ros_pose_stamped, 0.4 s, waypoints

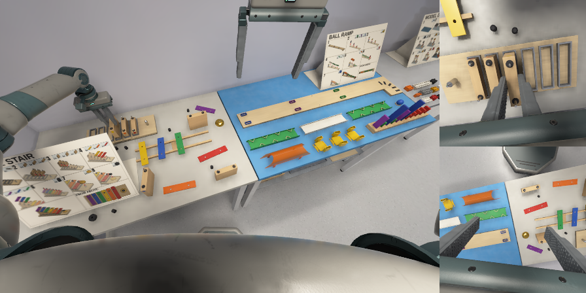R 511 -107 1268, 0 0 -100, 0 100 0, 128. L 657 545 870, 0 0 -100, -34 94 0, 21. Base. Head 1 58. Camera 125 3 1540, 52 1 -85, 2 -100 0
right_pose: {position: {x: 0.5110, y: -0.1068, z: 1.2679}, orientation: {x: 0.000, y: -1.000, z: 0.000, w: 0.001}}
right_gripper: {position: 0.1280}
left_pose: {position: {x: 0.6570, y: 0.5448, z: 0.8698}, orientation: {x: -0.170, y: 0.985, z: 0.002, w: 0.000}}
left_gripper: {position: 0.0211}
base: {forward: 0.0000, left: 0.0000, turn_left: 0.000}
head: {pan: 0.021, tilt: 1.019}

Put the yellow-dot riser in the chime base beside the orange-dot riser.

right_pose: {position: {x: 0.5109, y: -0.1068, z: 1.2679}, orientation: {x: 0.000, y: -1.000, z: 0.000, w: 0.001}}
left_pose: {position: {x: 0.6582, y: 0.5441, z: 0.8582}, orientation: {x: -0.170, y: 0.985, z: 0.002, w: 0.000}}
left_gripper: {position: 0.0003}
base: {forward: -0.0001, left: -0.0001, turn_left: 0.000}
